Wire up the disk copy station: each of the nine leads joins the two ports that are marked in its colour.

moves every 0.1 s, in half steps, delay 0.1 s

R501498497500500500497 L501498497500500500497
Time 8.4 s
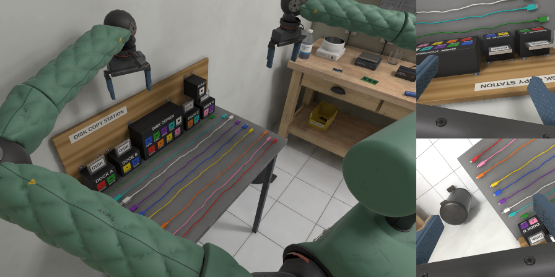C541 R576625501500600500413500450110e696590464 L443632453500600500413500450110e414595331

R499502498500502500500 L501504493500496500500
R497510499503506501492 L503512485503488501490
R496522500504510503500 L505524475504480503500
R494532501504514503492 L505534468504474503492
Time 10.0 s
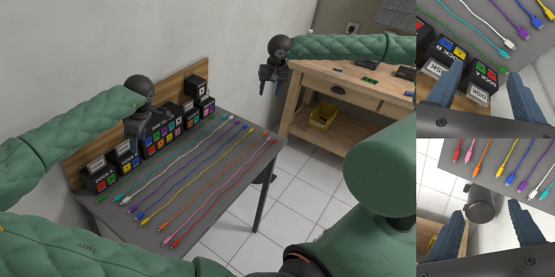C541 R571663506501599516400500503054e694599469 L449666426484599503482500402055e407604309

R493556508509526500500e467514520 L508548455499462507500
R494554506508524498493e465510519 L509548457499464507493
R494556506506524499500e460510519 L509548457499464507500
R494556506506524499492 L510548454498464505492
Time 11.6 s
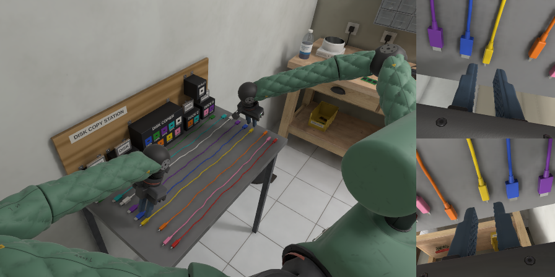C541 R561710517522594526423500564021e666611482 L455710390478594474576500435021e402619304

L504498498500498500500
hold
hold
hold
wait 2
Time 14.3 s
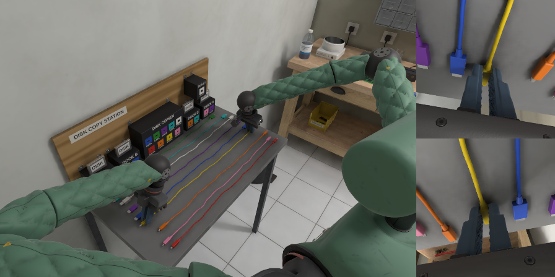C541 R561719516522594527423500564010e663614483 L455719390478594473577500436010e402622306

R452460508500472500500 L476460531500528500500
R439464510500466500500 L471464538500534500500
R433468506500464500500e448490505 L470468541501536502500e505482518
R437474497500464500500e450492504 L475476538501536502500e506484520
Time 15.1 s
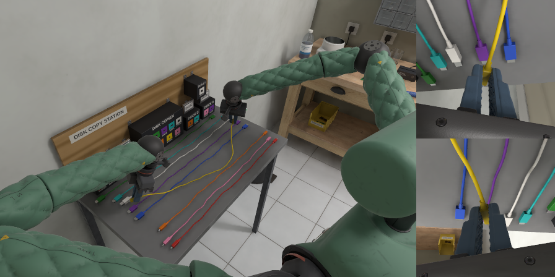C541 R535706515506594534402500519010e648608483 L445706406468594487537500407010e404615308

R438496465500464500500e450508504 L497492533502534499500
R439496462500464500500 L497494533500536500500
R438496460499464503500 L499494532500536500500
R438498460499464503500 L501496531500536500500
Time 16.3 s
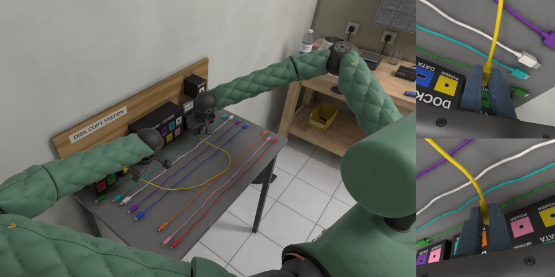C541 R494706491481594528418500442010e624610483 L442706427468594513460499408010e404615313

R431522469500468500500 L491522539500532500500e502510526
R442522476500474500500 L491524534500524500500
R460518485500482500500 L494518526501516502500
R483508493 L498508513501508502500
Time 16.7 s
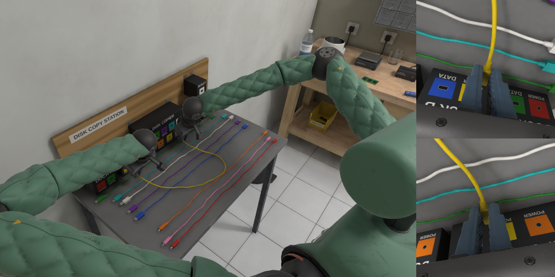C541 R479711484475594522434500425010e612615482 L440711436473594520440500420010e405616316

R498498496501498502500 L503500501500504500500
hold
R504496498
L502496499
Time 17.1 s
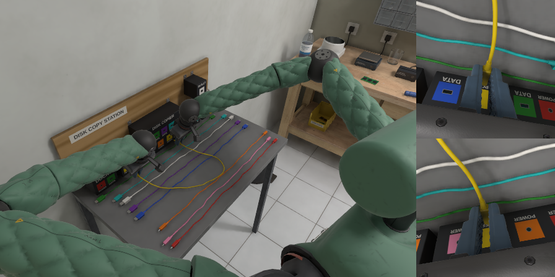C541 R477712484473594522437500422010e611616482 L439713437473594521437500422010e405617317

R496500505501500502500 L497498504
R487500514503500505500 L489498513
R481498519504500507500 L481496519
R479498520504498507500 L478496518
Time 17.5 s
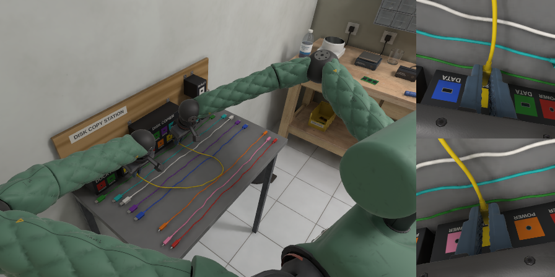C541 R475712485472593523437500422010e610617482 L438713438473594521437500422010e405617317

R480498518504498507500 L482496517
R485498515 L486496512503500501500
R489496513 L491496509
R486500512e473514496 L487498509
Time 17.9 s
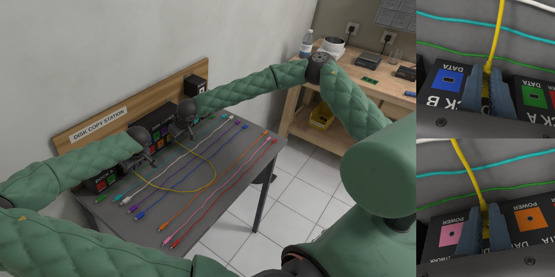C541 R471712489468592524438499422010e608619482 L434713442474594522437500422010e405618319

R483498516502500504500 L485498510502500504500
R479498520505500504500 L484500513
R479500520506500506500 L486500512
R481500519
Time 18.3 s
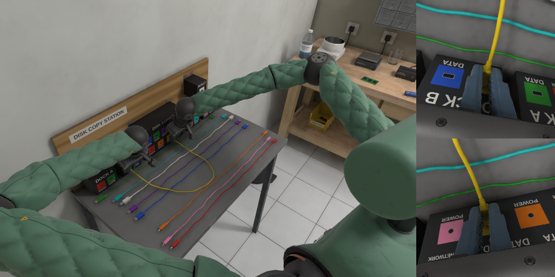C541 R470712489470592524438499422010e606619481 L432713443474594522437500422010e405619320

hold
hold
R496498505503500505500 L496498502
R505498497 L504496495501500502500
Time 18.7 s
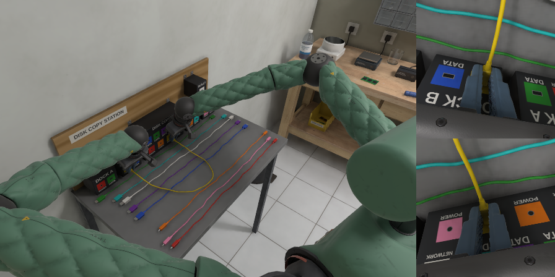C541 R470712490470592524438499422010e605620481 L432713443474594522437500422010e405619320

R508496494502500504500 L506496494
hold
hold
R505492497 L505492497 B500500500
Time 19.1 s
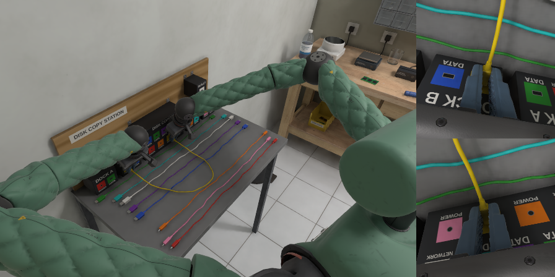C541 R470712490469592524437499422010e607619482 L432713443474594522437500422010e405618319

hold
hold
hold
R504492495501500502510 L504492495500500500510
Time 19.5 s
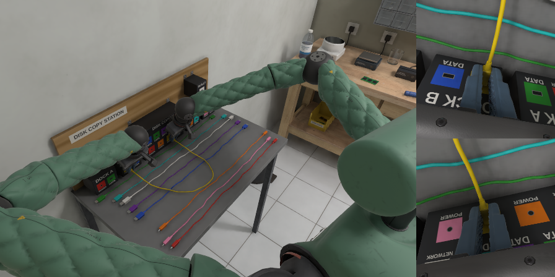C541 R470712490469592524437499422010e607618482 L432713443474594522437500422010e405618319

R504492495501500502508 L504492495500500500508
hold
hold
R503500501
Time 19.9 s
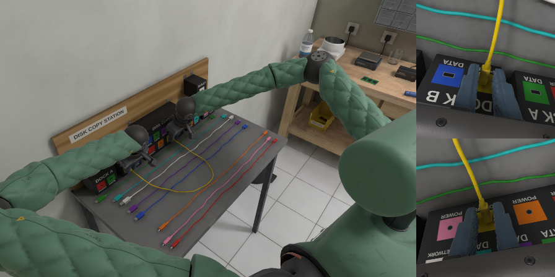C541 R470711489468592524438499422018e608618482 L433712443474594522437500422018e405618319

R510490497 L507488496501498502500
R519476490500502500504 L516472487501496502503
R536468492500514500500 L522466477500486500500
R548468501500526500507 L522470468500474500506
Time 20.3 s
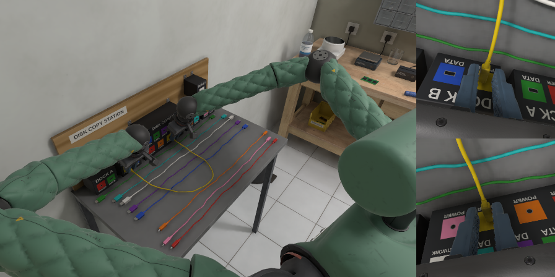C541 R472709489468592524437499422018e610617482 L434710442473594522438500421018e405617318

R553474515499534498500 L515478469500466500500
R552484522499536498508 L512486471500464500500
R553490531499536498500 L505492475500464500500e505496518
R552490538499536498500 L501492477498464501500
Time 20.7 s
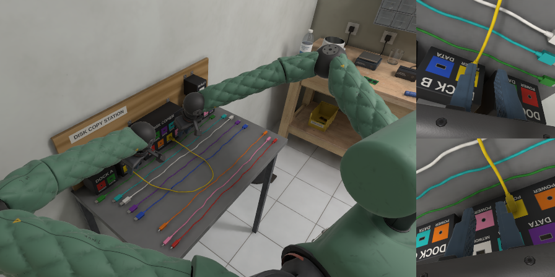C541 R482705491475592531421499439026e616612482 L437705435469594515458501409024e405615317

R552492542499536498500 L498492476498462501500
R551496545497536499500e510502502 L495494478500462500500
R550496551498536501500 L491496480500464500500
R549494553500536500500 L491496480500464500500
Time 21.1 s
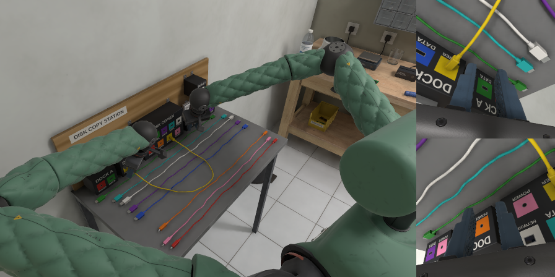C541 R493704500485593535407499463026e621610483 L436705430466594506485500401024e405614317

R550496555499536498500 L490496478500464500500
R552498554499536498500 L489496479500464500500e502502512
R552498554500538500500 L490496481500464500500e502500512
R552496554498538501500 L490496481500462500500
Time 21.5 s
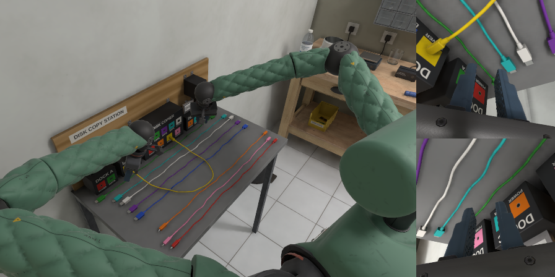C541 R503704512495593537401500489026e626610483 L433705426466594496512500401024e405615317

R550496551497536499500 L490498481500464500500
R548498552499536498500 L491498480500464500500
R548500552500536500500 L490500481500464500500
R548502552498536501500e497518504 L490502481498464501500
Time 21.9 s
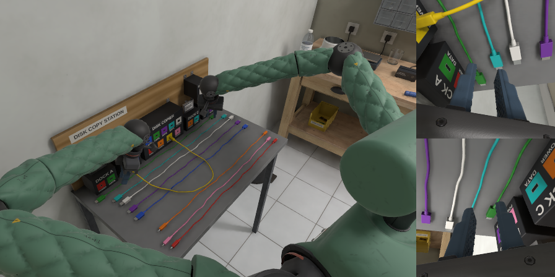C541 R514704524506593535401500517026e629611484 L431705422468594487539501408024e405615316

R545508551498536501500e490518503 L492506481498464501500
R544512549500536500500 L492510481500464500500
R541520546500534500500 L491514482500464500500e500512513
R534524543498532501500 L492516486500466500500e500510513
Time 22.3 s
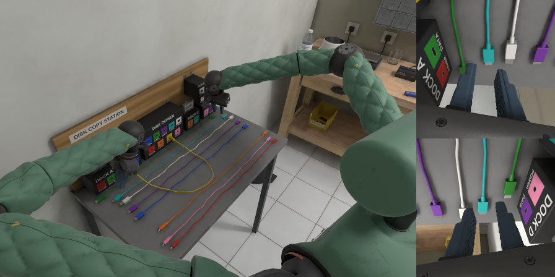C541 R523706536515594531410500544026e631613484 L428707418473594478563500422024e404617315

R528522535500528500500 L494516489500472500500
R519516524500520500500 L496514493500480500500
R510508510500510500500 L498506496500490500500
L503500496
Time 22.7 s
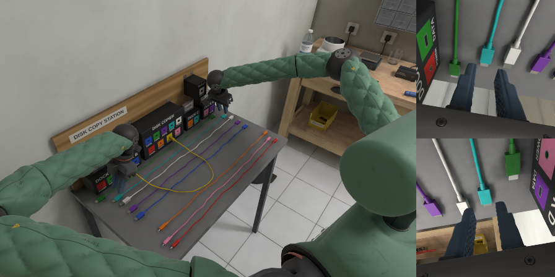C541 R529711544521594527421500561026e630617485 L426711416478594473578500437024e404619315

hold
hold
R503510501 L502510499
R504526503 L502526499
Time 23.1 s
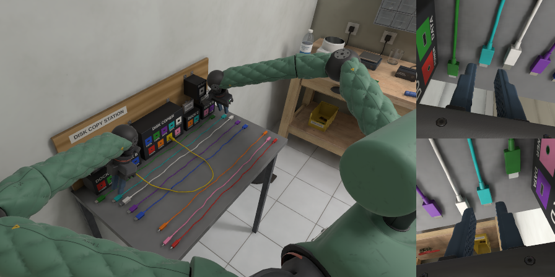C541 R529711544521594527422500562026e630617485 L426711415479594473578500438024e404619314

R504534503 L502534499
R503530501 L500530500
R504524498501502502500 L501524497
R504516498 L503516496
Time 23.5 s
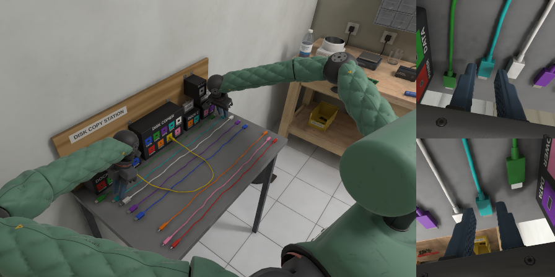C541 R529718545521594527422500562026e629621486 L426718415479594473578500438024e403622316

R504508500 L504506498
hold
hold
R502498499500500500474 L502496499501500502476
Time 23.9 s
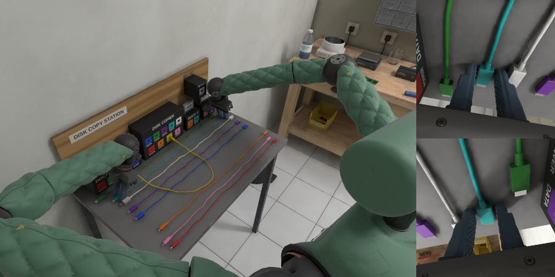C541 R529721545521594527422499563026e629622486 L426721415479594473578500438024e403624316

hold
hold
hold
R504494498500498500500 L503494501
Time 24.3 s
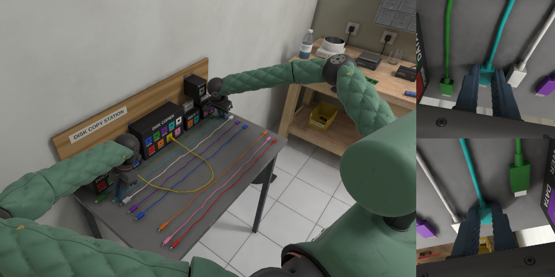C541 R529721545521594527422500563016e629622486 L426721415478594473578500438016e403623316

R503480496500496500500 L505480502500502500500
R503464494500492500500 L508460502500506500500e505484513
R505456488500482500500 L518446508500518500500e507476517
R505458484500472500500 L531442515500528500500e509476525
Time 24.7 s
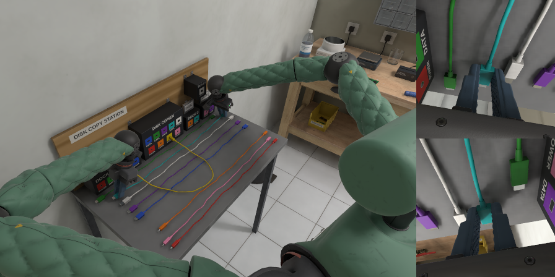C541 R529716544520594528419500558016e630620486 L427715416477594474576500435016e403621316

R505466479500468500500 L535444520500534500500
R502468478500466500500 L536444526500536500500
R498476479498464501500 L538454532500536500500
R493480479498464501500 L544460540500536500500
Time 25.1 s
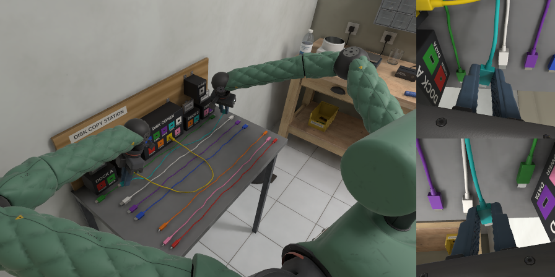C541 R530709539513594532407500537016e637615485 L434704421472594481557500418016e405615318

R490484478500464500500 L550472548500536500500
R488486477500464500500 L552478556500536500500e522486567
R488490477500466500500e498502501 L554484562500536500500e526490574
R485494476500464500500e496504500 L556488567500536500500e528492578
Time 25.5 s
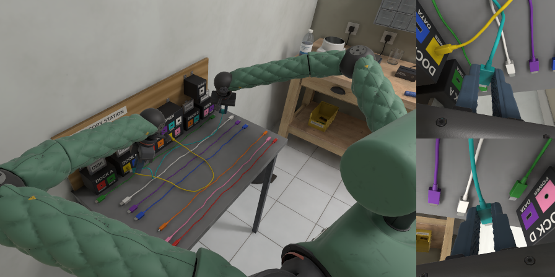C541 R527706535503594534401500510016e642614485 L444699432467594489532500405016e408611327

R482494475500464500500e496510502 L560492570502536499500
R482496475498464501500e499514503 L560494570502536499500
R482496475499464503500 L557494569500536500500
R481498474501464502500 L558494571500538500500
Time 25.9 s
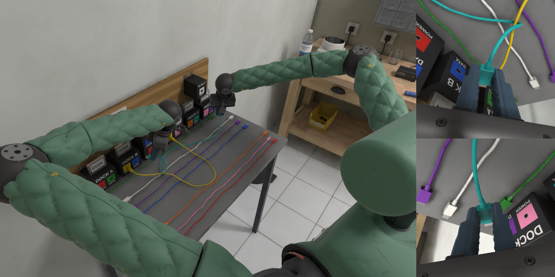C541 R522706529492594533402499479016e645613485 L458698450466594499502500400016e416609346

R481498474500464500500 L558492571502536499500
R480496475500464500500 L559492568503536501500
R480496475500464500500 L559492568503536501500
R480500475500464500500 L559494568500536500500e541506569
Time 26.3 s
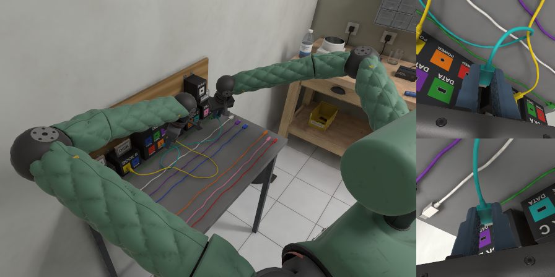C541 R518706525485594530410500456016e646614485 L470697464467594508477500403016e421609356

R476504476500466500500 L552496568500536500500
R471506479500466500500e473520505 L545496567502536499500
R465512485501466502500e467524506 L528500560502534499500
R462520488500468500500 L510502553502532499500
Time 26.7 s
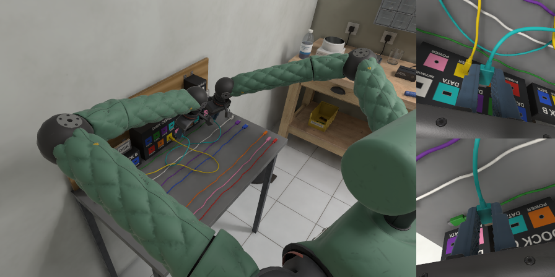C541 R513708520477594525425500434016e645616485 L480697479470594516452500412016e428609368

R465522494500474500500 L498506539502526499500
R471518497500482500500 L491504525502518499500
R486508499 L494500510500510500500
R496500497501498502500
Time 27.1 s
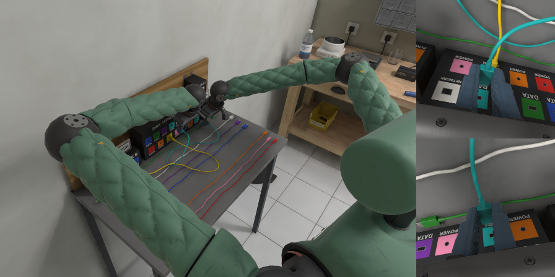C541 R506713520473594521437499422016e640621486 L480698488474594522438500422016e430612371

L501496497501500502500
R501496497500500500500
hold
hold
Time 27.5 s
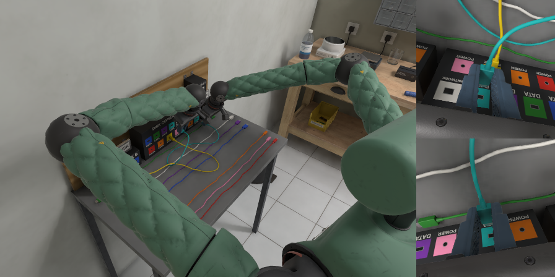C541 R506713520473594521437499422016e640621486 L480698488473594522437500422016e430612372

hold
L500496496
R498496496
L498496496
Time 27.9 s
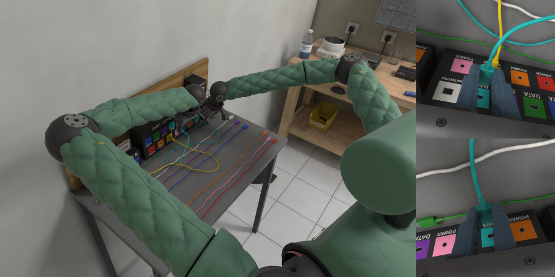C541 R505713520473594521437499422016e640621486 L479698488473594522437500422016e430612371

R498496496
hold
hold
R491496505 L489498506
R481496515502500499500 L481498515
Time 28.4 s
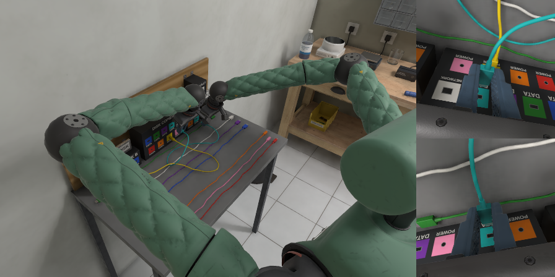C541 R505713520473594521437499422016e639621486 L479698488473594522437500422016e430612371

R475498518 L477498517
R476498515 L479498516
R484496513503500501500 L483496511
R489496508 L488496507
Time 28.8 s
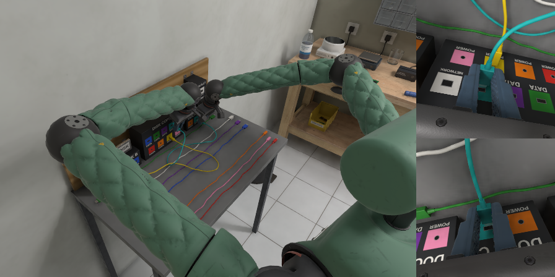C541 R500713524473594521437500422016e634622486 L475698491473594522437500422016e430613372

R489496508 L489496506501500502500
R484496513502500504500 L487496509
R480496518 L483496511504500503500
R476498519506502506500 L482496512
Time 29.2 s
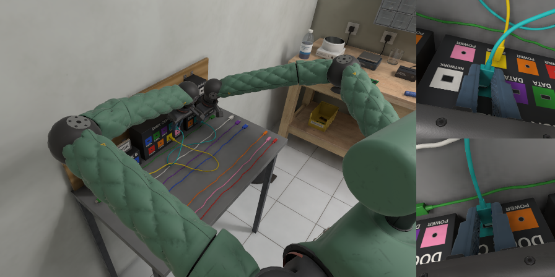C541 R500713524474595520438500422016e632623486 L473698493473594521437500422016e430614373

R475498520 L485496510
R478498518
hold
hold
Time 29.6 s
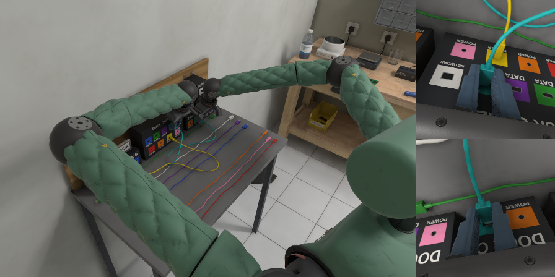C541 R499713525475595520438500422016e630624486 L472698493474594521437500422016e430615373

R479498516506502508500
hold
R479498516
hold
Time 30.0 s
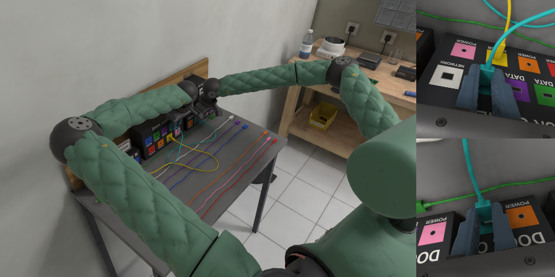C541 R499713525475595520438500422016e630624486 L472698493474594521437500422016e430615373

hold
R481498515
hold
hold
R481498515
hold
R479498516
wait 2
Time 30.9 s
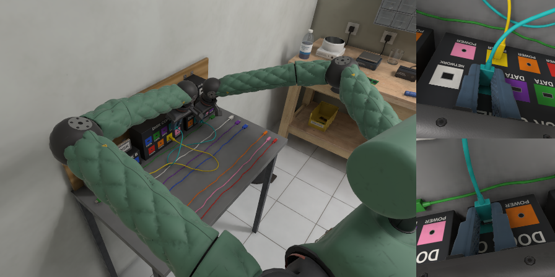C541 R498713525474595520438500421016e630625486 L472698493474594521437500422016e430615373

R481498515
R481498515506502508500
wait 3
R481498515506502508500
R479498516
hold
R481498515506502508500
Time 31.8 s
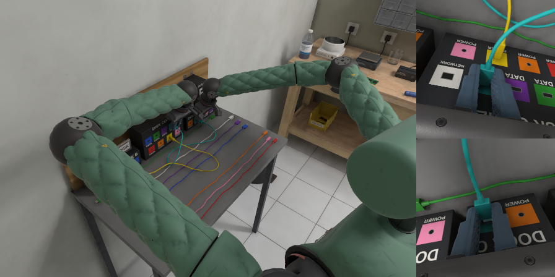C541 R498713526474594520438499422016e630625486 L472698493474594521437500422016e430615373

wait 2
R481498515
hold
R480498518
hold
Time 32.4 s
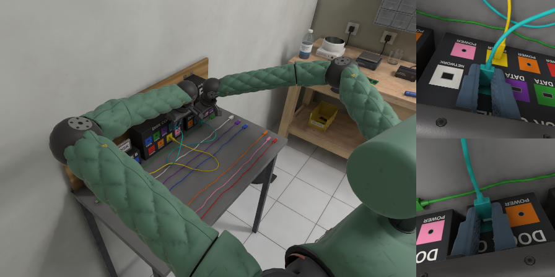C541 R498713526473594520438499421016e630625486 L472698493474594521437500422016e430615373

hold
hold
hold
R493496504 L494496501
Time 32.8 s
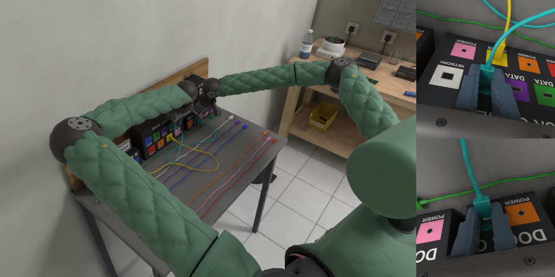C541 R497713526473594520438499421016e630625486 L472698493474594521437500422016e430615373

R506498494506502503500e504496500 L502496495504500503500
R520504482e512496501 L503496494
R531510470502502499500
R532512471
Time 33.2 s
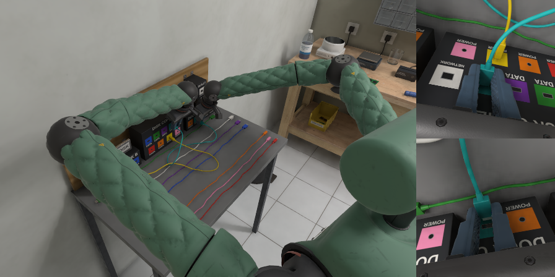C541 R499715525472593523437500422016e632623487 L472698493473594522437500422016e430614372

R526520477
R516524487
R505518493500500500510
R500508496500500500508
